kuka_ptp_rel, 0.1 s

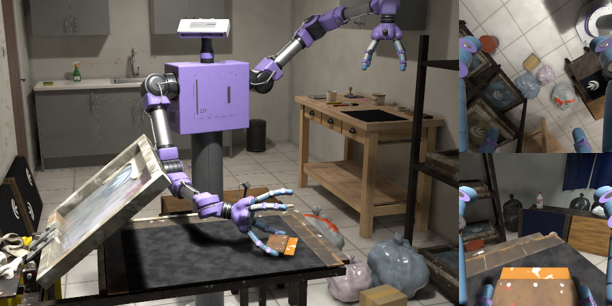R joints 23 0 68 96 -60 69, 782 -57 104, 63 77 -13, 49 -52 -70, 195, tips 0 -114 176, 114 0 176, 2 119 173, -118 -3 174. L joints 1 131 71 -98 130 -151, 432 663 578, 0 0 -100, 0 -100 0, 195, tips 0 110 179, 110 0 179, 0 -110 179, -110 0 179. Camera 2273 -979 795, -87 42 -25, 44 90 -1

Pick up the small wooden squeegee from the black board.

R: PTP_REL {A1 -0.75, A2 0.27, A3 1.30, A4 -0.11, A5 -0.19, A6 0.91}
R: SET_thumb({thumb_x 0.0, thumb_y -5.5, thumb_z -3.5})
R: SET_index({index_x 5.0, index_y 0.0, index_z -3.5})
R: SET_middle({middle_x 0.0, middle_y 5.9, middle_z -3.6})
R: SET_ring({ring_x -5.6, ring_y 0.4, ring_z -3.8})
L: PTP_REL {A1 0.09, A2 -0.04, A3 0.06, A4 -0.08, A5 0.05, A6 0.00}
